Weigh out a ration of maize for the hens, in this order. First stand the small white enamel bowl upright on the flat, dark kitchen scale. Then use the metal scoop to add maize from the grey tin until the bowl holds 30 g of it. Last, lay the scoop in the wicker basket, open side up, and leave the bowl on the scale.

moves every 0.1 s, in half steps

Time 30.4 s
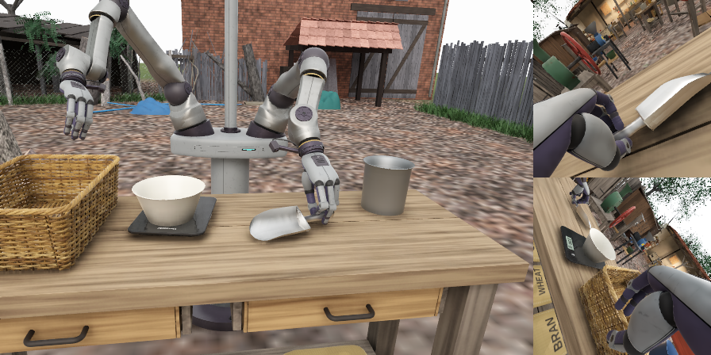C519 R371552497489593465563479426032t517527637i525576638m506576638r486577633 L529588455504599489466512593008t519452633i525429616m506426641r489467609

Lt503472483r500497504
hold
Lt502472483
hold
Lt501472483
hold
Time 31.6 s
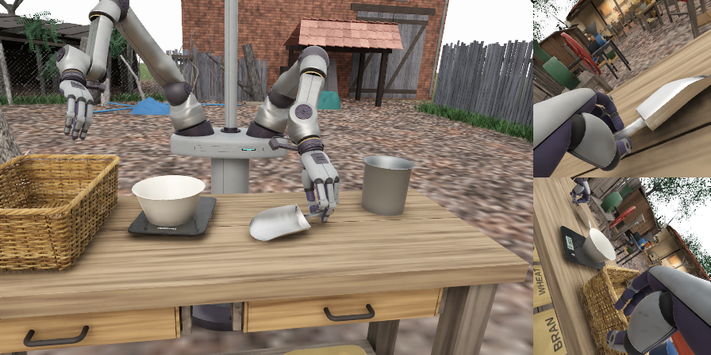C519 R371552497489593465563479426032t517527637i525576638m506576638r486577633 L529586455504599489466512593007t519452633i525429616m505426641r489464613

L497460510
L497452510
L495454512t504473484
L497464510r500500501
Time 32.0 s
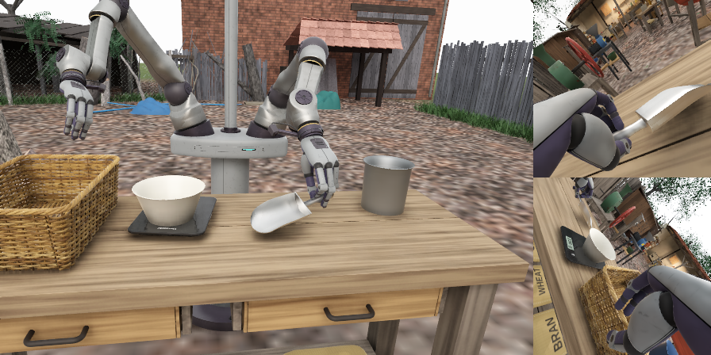C519 R371552497489593465563479426032t517527637i525576638m505576638r486577633 L528577458504599489466512593007t518452633i525429616m506427641r489464612

L498478506
Lr500499502
hold
Lr500498502
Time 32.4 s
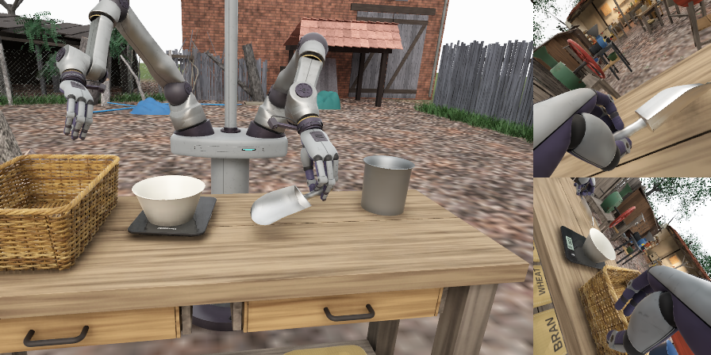C519 R371552497489593465563479426032t517527637i525576638m505576638r486577633 L528574458504599489466512593007t519452633i525429616m506427641r489464613

L500498500
L500496500
L504488500500502500500
L508478501502504500500
L518462503502506502500
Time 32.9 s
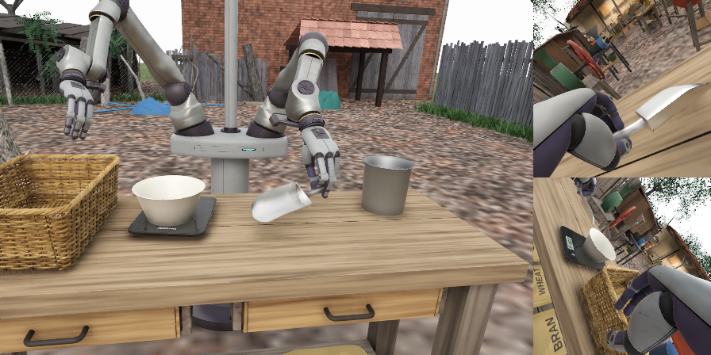C519 R371552497489593465563479426032t517527637i525576638m506576638r486577633 L529573458504599489467512594007t519452633i525429616m505427641r489464613

L527450506504508502500
L537440509504510502500
L539438511504514504500
L545442515502514504500
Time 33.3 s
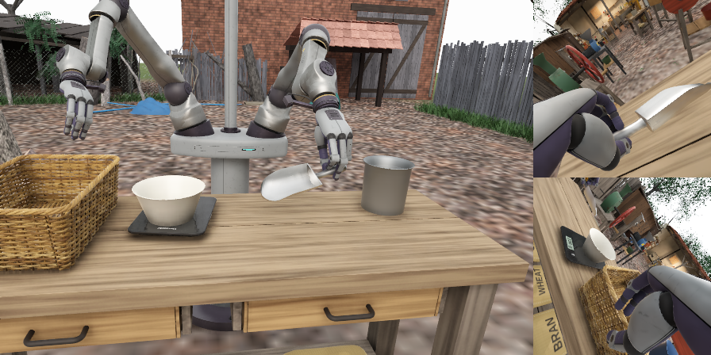C519 R371552497489593465563479426032t517527637i525576638m506576638r486577633 L536560460501600492475508597007t519452633i525429616m505427641r489464613

L545450517498514506500
L547456516496516506500
L547462516494516504500
L548466518492514505500
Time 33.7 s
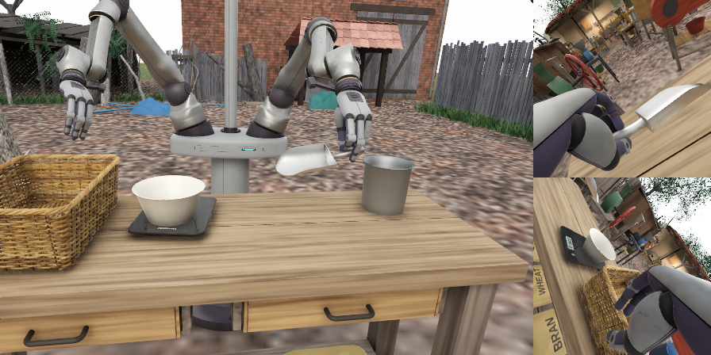C519 R371552497489593465563479426032t517527637i525576638m505576638r486577633 L546550464496599490486510599007t519452633i525429616m506427641r489464613

L550468520490514505500
L550472520486514503500
L548474522484512501500
L550474524482510499500
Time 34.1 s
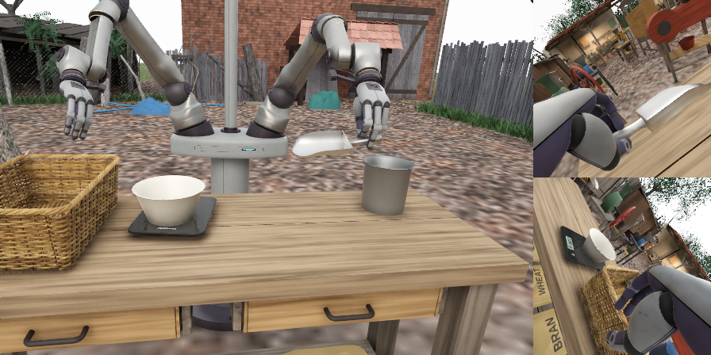C519 R371552497489593465563479426032t517527637i525576638m506576638r486577633 L557543468493598480496520598007t519452633i525429616m506427641r489464613

L550474526480506496500
L557474532475500488500
L561474537471494484500
L563476543470488478500
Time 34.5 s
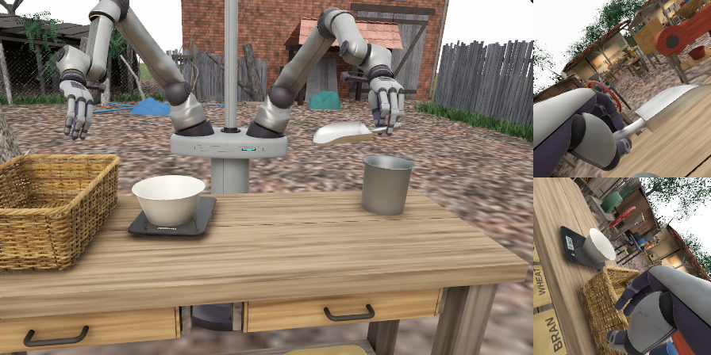C519 R371552497489593465563479426032t517527637i525576638m506576638r486577633 L570537474500592462498538592007t519452633i525429616m506427641r489464613

L564476551472484474500
L560476554478480472500
L554478552486478471500
L548484551494478472500
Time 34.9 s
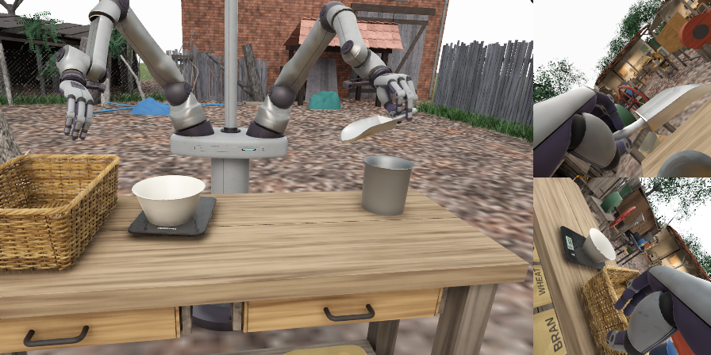C519 R371552497489593465563479426032t517527637i525576638m506576638r486577633 L582532483522583448496554584007t519452633i525429616m505427641r489464613

L544486549502478476500
L542484547508476477500
L540484545512476477500
L535486541515476481500
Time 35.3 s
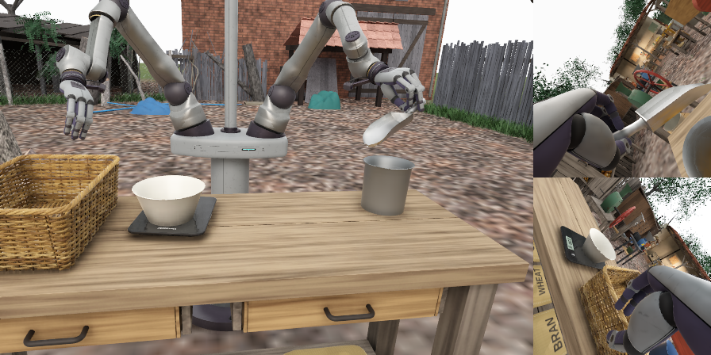C519 R371552497489593465563479426032t517527637i525576638m505576638r486577633 L593528494545577456491553584007t519452633i525429616m506427641r489464613

L535486541517476483500
L531490536519478489500
L526490530517482493500
L518494521514488495500
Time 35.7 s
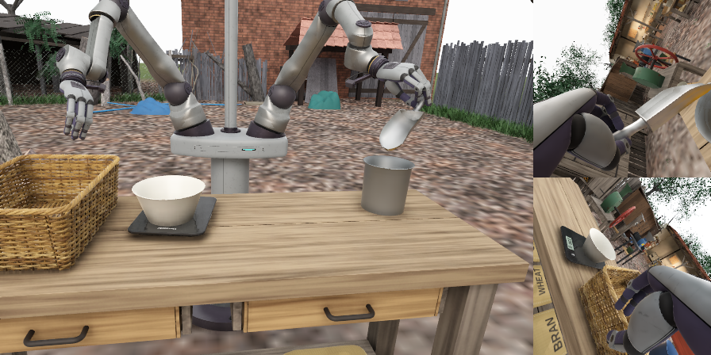C519 R371552497489593465563479426032t517527637i525576638m506576638r486577633 L602525504561576476481543588007t519452633i525429616m505427641r489464613

L509496511510492497500
L504498506
hold
hold
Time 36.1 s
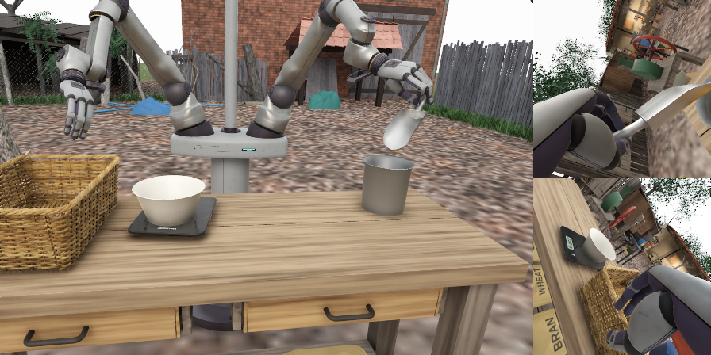C519 R371552497489593465563479426032t517527637i525576638m506576638r486577633 L603525506563576482479539590007t519452633i525429616m505427641r489464613

hold
L496502496504500496500
L489506491509500491500
L479510482517498485500
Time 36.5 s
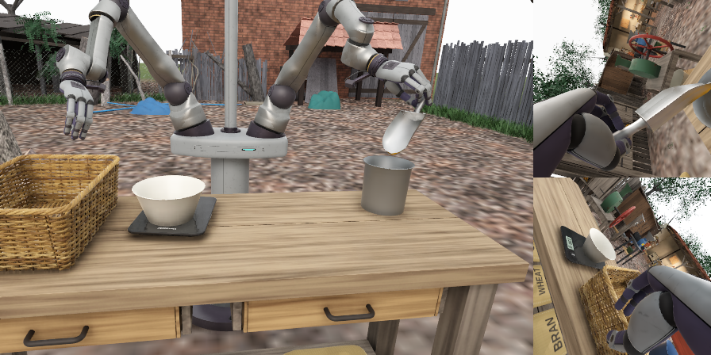C519 R371552497489593465563479426032t517527637i525576638m505576638r486577633 L602526505566573486480535591007t519452633i525429616m506427641r489464613

L472512476522498476500
L466520473528498472500
L464528473532498468500
L466534476532498468500
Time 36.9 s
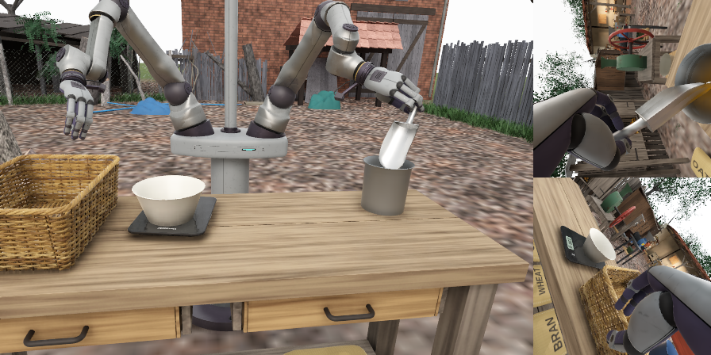C519 R371552497489593465563479426032t517527637i525576638m506576638r486577633 L595530500581558502485518597007t519452633i525429616m505427641r489464613

L470538478530498470500
L474542480526498472500
L479540482522500476500
L481538483515500483500
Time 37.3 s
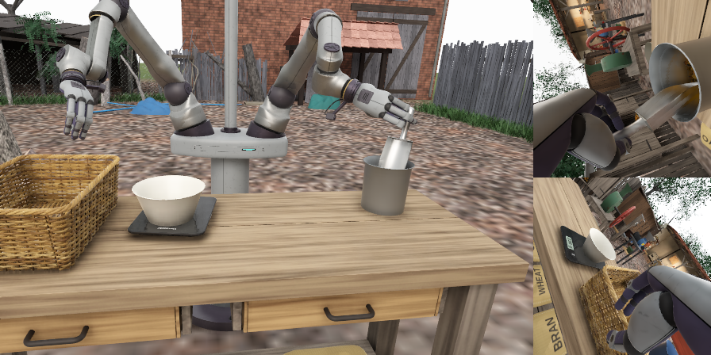C519 R371552497489593465563479426032t517527637i525576638m506576638r486577633 L591537497590542511486504599007t519452633i525429616m506427641r489464614

L483534483509500489500
L485528483506500494500t504473484r500500499
L485526485r500501498
L483524487498502502500
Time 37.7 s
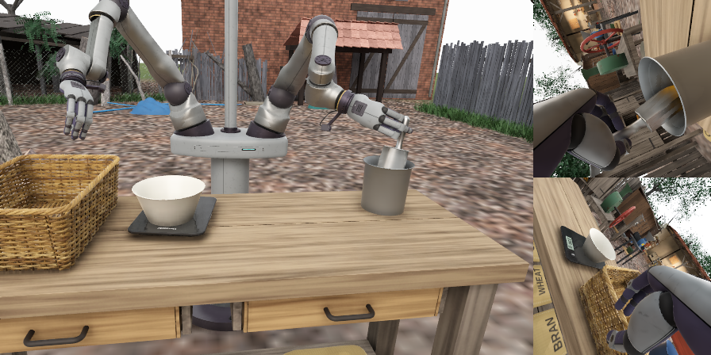C519 R371552497489593465563479426032t517527637i525576638m505576638r486577633 L587543493593535513486500599007t518452633i525430616m505427641r489464612

L483522487496502506500
L481520483496500506500r500500501
L481518483496500506500
L481512483494502506500
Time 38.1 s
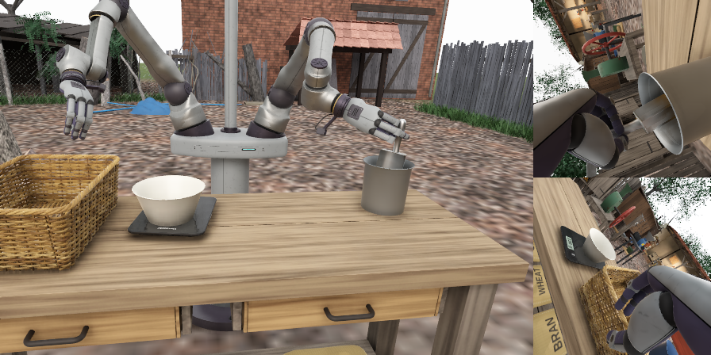C519 R371552497489593465563479426032t517527637i525576638m505576638r486577633 L583546490591539512486503599000t517445630i524438613m506422642r489465612

L481510483495502508500
L485510487493500511500
L491510493491500513500t507479487r500498502
L500510502487502515500t508480487r500496503
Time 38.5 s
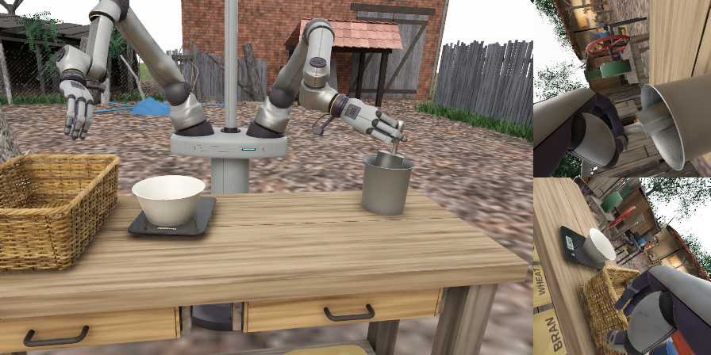C519 R371552497489593465563479426032t517527637i525576638m506576638r486577633 L581547487589544510486507599000t517445630i524438613m505421642r489466611

L509508509485502517500t509480487r500495505
L515506515484500521500t510480487r500494506
L519502519482500523500t509481488r500494506
L522498522480502526500m500520493
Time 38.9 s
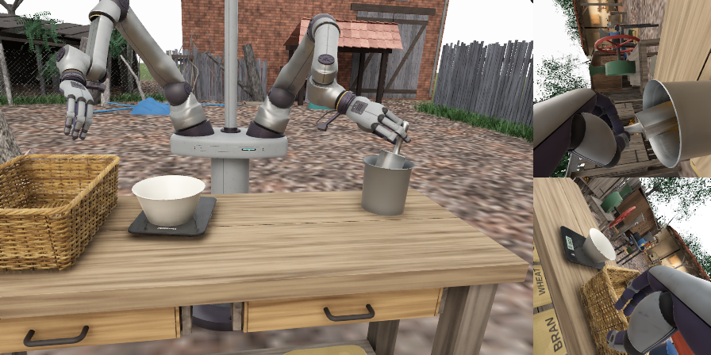C519 R371552497489593465563479426032t517527637i525576638m506576638r486577633 L584548490583555504485516597000t522443629i524438613m506419643r489463614

L524494524478500526500
L526490524478500526500
L528488524478500526500
L530486526474500526500
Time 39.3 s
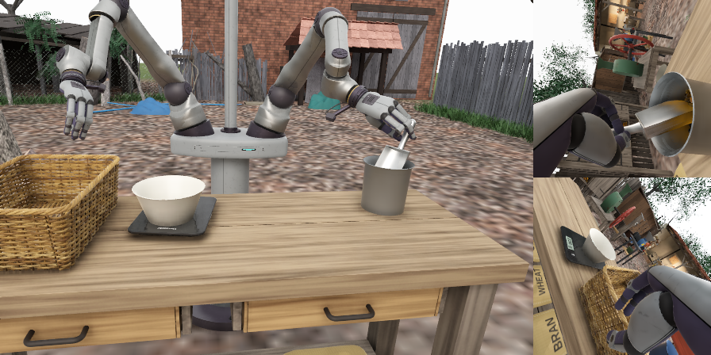C519 R371552497489593465563479426032t517527637i525576638m506576638r486577633 L590547495570571492480530593000t523443629i524437613m506419643r489463615

L532488528474500526500
L537494533474500528500
L541500537474500528500
L541502537474500526500
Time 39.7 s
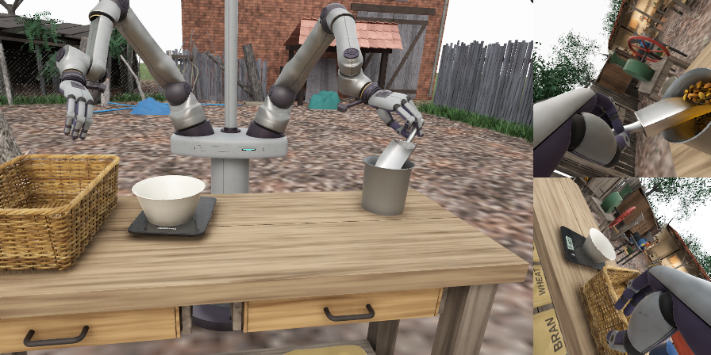C519 R371552497489593465563479426032t517527637i525576638m506576638r486577633 L598546502554581477473543586000t524443628i524437613m506419643r489462615

L539506535474500526500
L532510532476500526500
L526512526478498526500
L522512520478498526500
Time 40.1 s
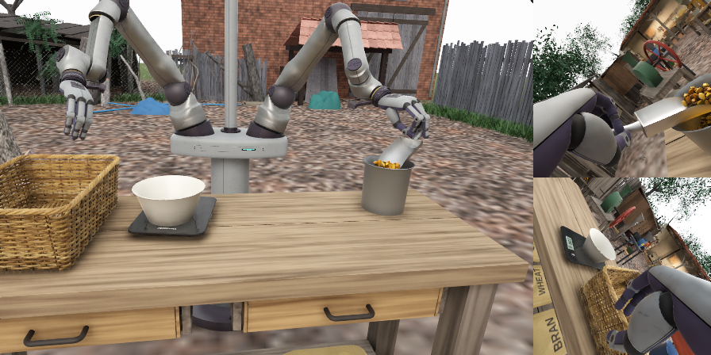C519 R371552497489593465563479426032t517527637i525576638m505576638r486577633 L604549508538584463463551578000t524443628i524437613m505419643r489462615

L519514517476500524500
L517516517474500526500
L515518515474500528500
L515518513472500528500
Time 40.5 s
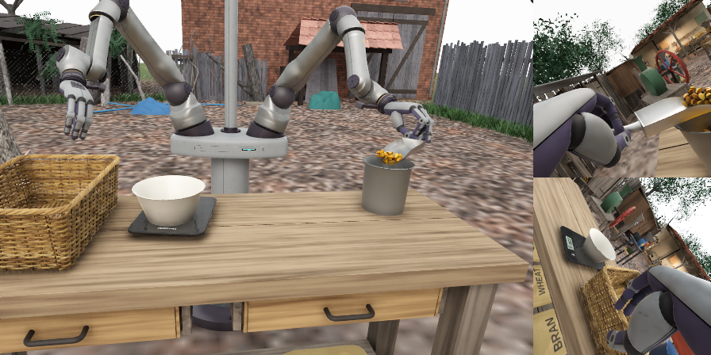C519 R371552497489593465563479426032t517527637i525576638m505576638r486577633 L607553511522582447453556568000t524443628i524437613m505419643r489462615

L511518509472500530500
L504518506470500532500
L500520502468500532500
L494518496468500532500
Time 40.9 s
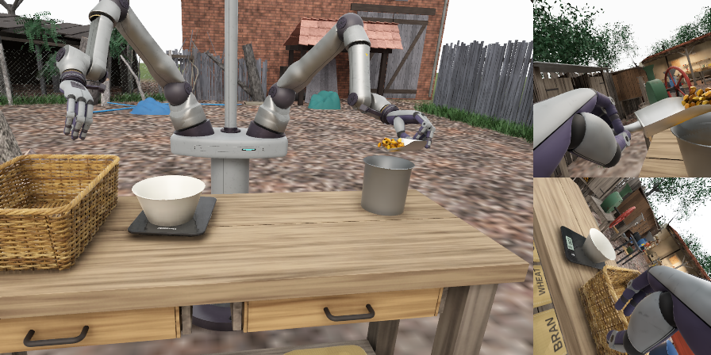C519 R371552497489593465563479426032t517527637i525576638m505576638r486577633 L607557511504571430439557555000t524443628i524437613m506419643r489462615

L489514491470500532500
L487508489472500530500
L487506489476502526500
L487502491483502517500
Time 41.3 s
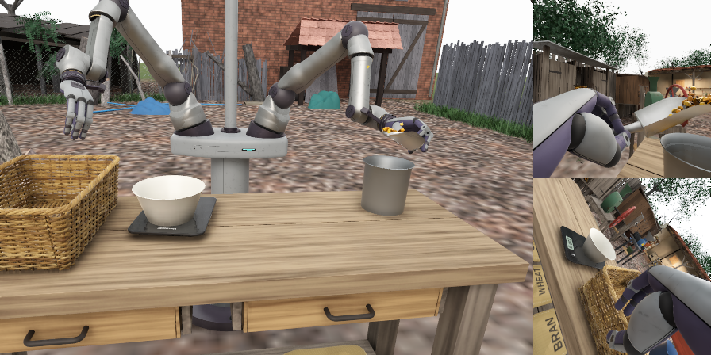C519 R371552497489593465563479426032t517527637i525576638m506576638r486577633 L603558508490557418428553546000t524443628i524437613m505419643r489462615

L493502492491500511500
L496500496494500506500
hold
hold
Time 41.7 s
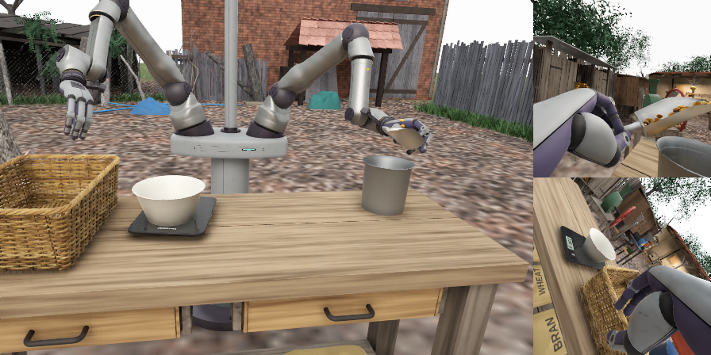C519 R371552497489593465563479426032t517527637i525576638m506576638r486577633 L603558508488553416426552544000t524443628i524437613m505419643r489462615

hold
hold
hold
hold
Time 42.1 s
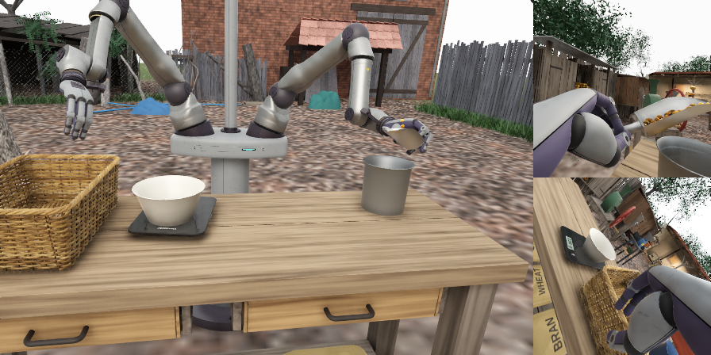C519 R371552497489593465563479426032t517527637i525576638m506576638r486577633 L603558508488553416426552544000t524443628i524437613m505419643r489462615

hold
hold
hold
hold
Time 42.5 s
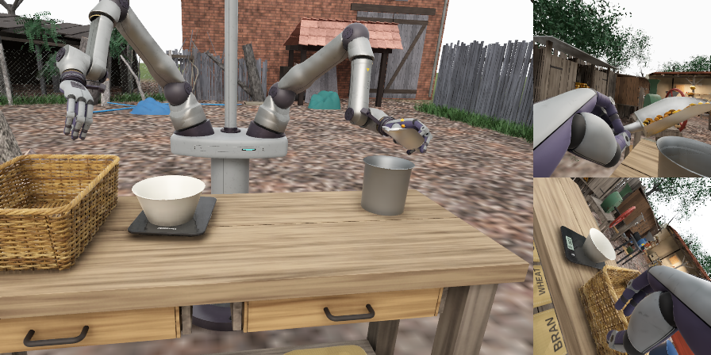C519 R371552497489593465563479426032t517527637i525576638m506576638r486577633 L603558508488553416426552544000t524443628i524437613m505419643r489462615

L500496500
L498488496502496496500
L494476494505494492500
L481456489509492487500
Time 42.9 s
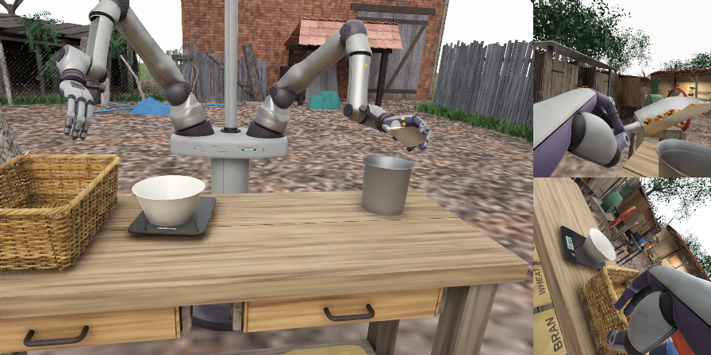C519 R371552497489593465563479426032t517527637i525576638m505576638r486577633 L602554507493556418427554543000t524443628i524437613m506419643r489462615

L467442486513488483500
L447438484517488483500
L433444485519492487500
L418456482519496493500
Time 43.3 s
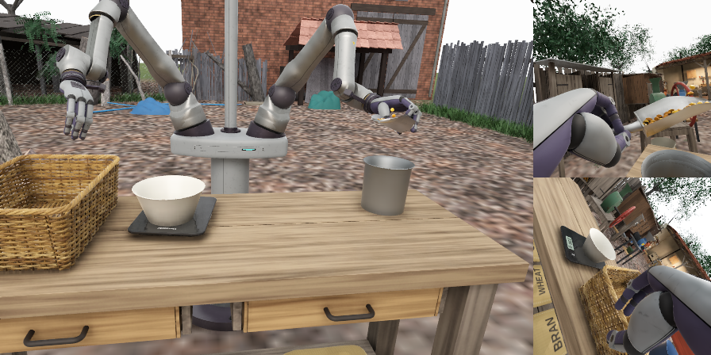C519 R371552497489593465563479426032t517527637i525576638m506576638r486577633 L592543504505565424430556544000t524443628i524437613m505419643r489462615

L408472479518500497500
L406488477518504499500
L408498473516508501500
L407506469514510503500
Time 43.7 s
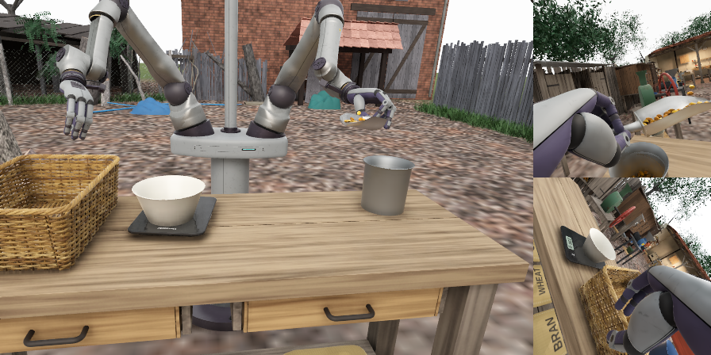C519 R371552497489593465563479426032t517527637i525576638m506576638r486577633 L569540498504576435433550554000t524443628i524437613m506419643r489462615

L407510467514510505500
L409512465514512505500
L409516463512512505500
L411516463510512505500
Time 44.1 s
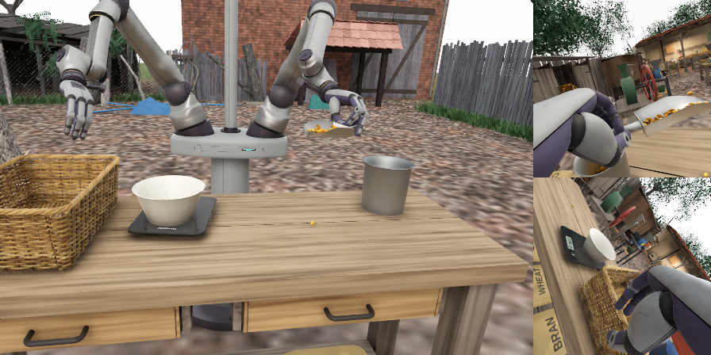C519 R371552497489593465563479426032t517527637i525576638m505576638r486577633 L548544491496582443436542564000t524443628i524437613m505419643r489462615

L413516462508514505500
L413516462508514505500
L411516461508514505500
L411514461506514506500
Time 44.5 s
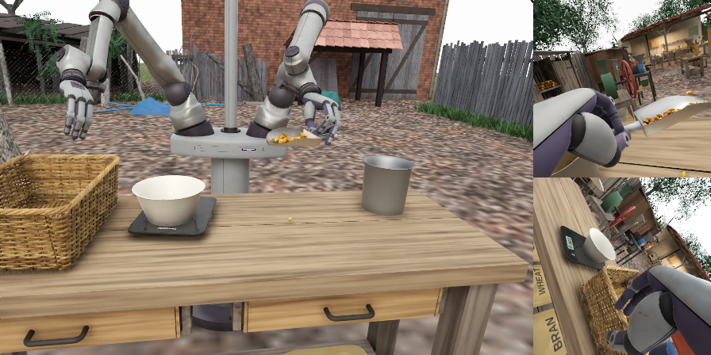C519 R371552497489593465563479426032t517527637i525576638m505576638r486577633 L531547484489585449441536572000t524442628i524437613m505419643r489462615

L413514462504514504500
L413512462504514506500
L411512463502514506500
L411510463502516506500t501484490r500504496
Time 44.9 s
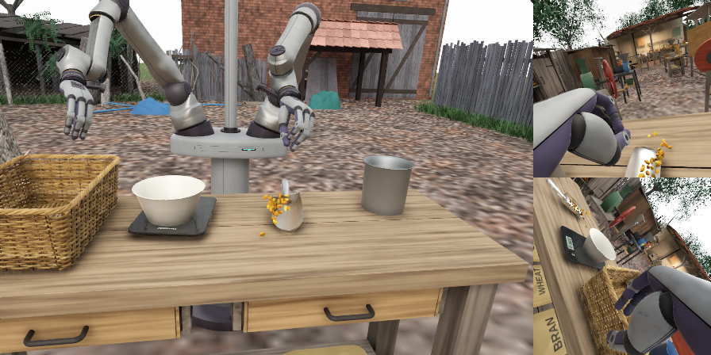C519 R371552497489593465563479426032t517527637i525576638m505576638r486577633 L508551475480586454449531580000t524441628i524435613m506439636r489459618

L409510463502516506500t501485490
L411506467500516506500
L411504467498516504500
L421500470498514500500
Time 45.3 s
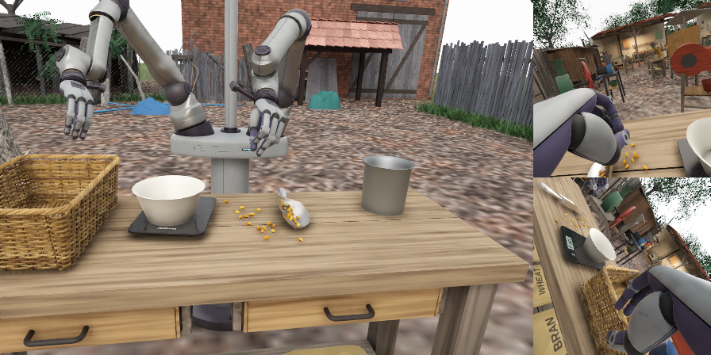C519 R371552497489593465563479426032t517527637i525576638m505576638r486577633 L488552467472586457458529586000t523440628i524435613m506439636r489463613

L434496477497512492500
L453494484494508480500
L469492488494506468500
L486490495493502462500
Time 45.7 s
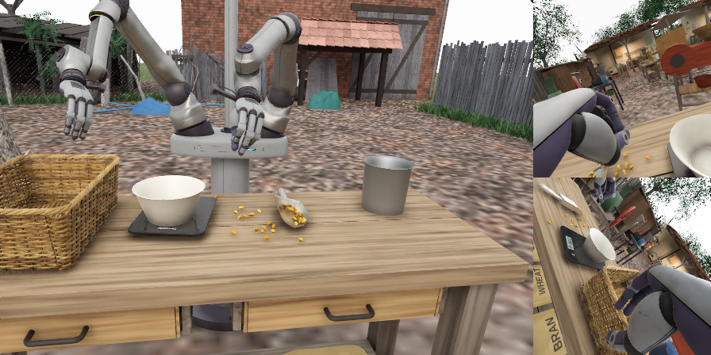C519 R371552497489593465563479426032t517527637i525576638m506576638r486577633 L479551464485588456469539587000t523440628i524435613m505439636r489463613

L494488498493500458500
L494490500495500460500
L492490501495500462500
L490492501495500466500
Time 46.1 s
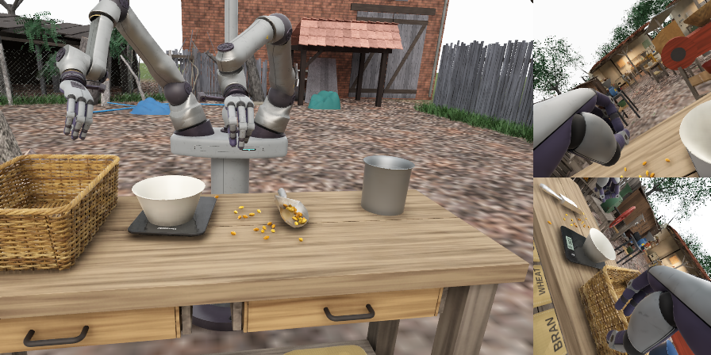C519 R371552497489593465563479426032t517527637i525576638m506576638r486577633 L479548464508588452481548585000t523440628i524435613m505439636r489463613

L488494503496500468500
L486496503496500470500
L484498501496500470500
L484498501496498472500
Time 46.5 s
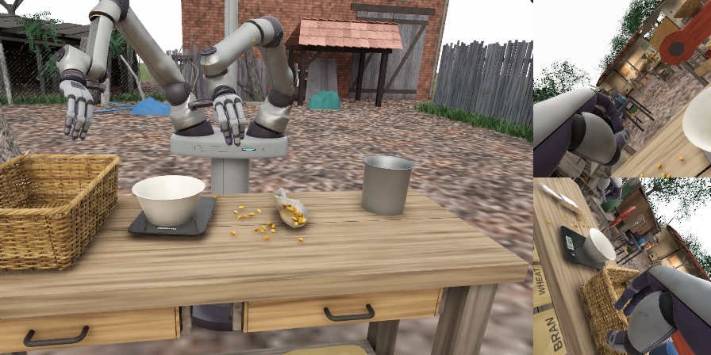C519 R371552497489593465563479426032t517527637i525576638m506576638r486577633 L477547464528582450493554584000t523440628i524435613m505439636r489463613

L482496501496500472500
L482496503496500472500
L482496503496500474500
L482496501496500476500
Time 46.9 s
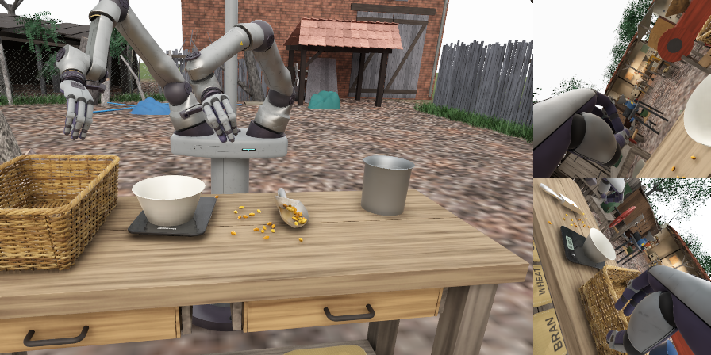C519 R371552497489593465563479426032t517527637i525576638m505576638r486577633 L474546465546572447505557582000t523440628i524435613m505439636r489463613

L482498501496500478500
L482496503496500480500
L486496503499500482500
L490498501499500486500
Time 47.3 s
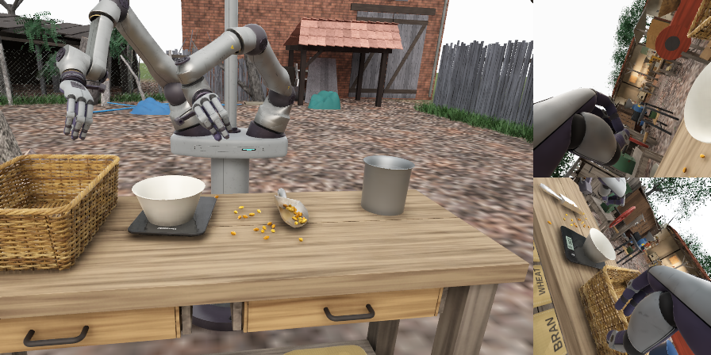C519 R371552497489593465563479426032t517527637i525576638m505576638r486577633 L471545465554564446513557581000t523440628i524435613m505439636r489463613

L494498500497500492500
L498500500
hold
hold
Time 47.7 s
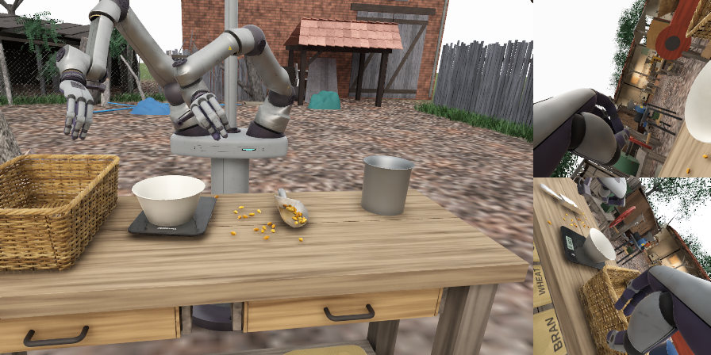C519 R371552497489593465563479426032t517527637i525576638m506576638r486577633 L470545465557562445515558580000t523440628i524435613m506439636r489463613

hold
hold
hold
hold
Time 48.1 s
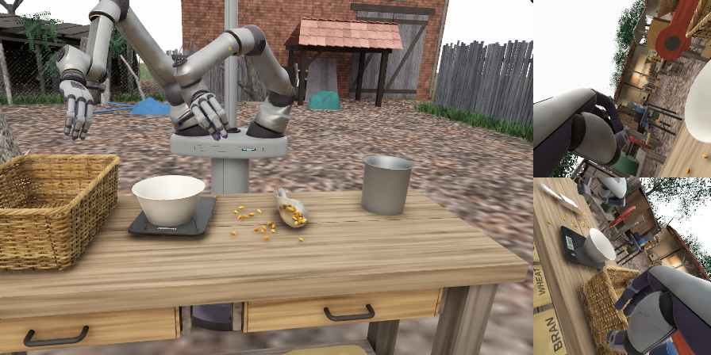C519 R371552497489593465563479426032t517527637i525576638m506576638r486577633 L470545465557562445515558580000t523440628i524435613m506439636r489463613

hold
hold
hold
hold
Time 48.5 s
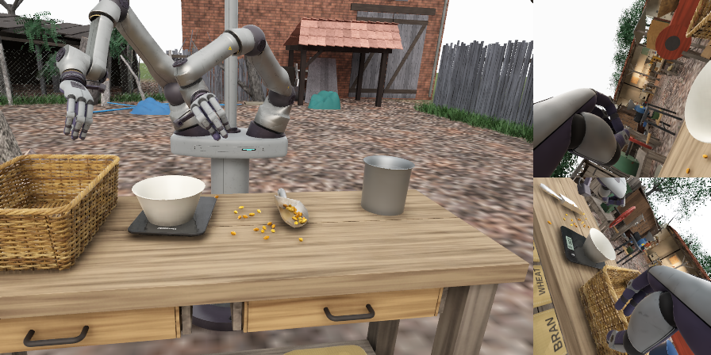C519 R371552497489593465563479426032t517527637i525576638m506576638r486577633 L470545465557562445515558580000t523440628i524435613m505439636r489463613

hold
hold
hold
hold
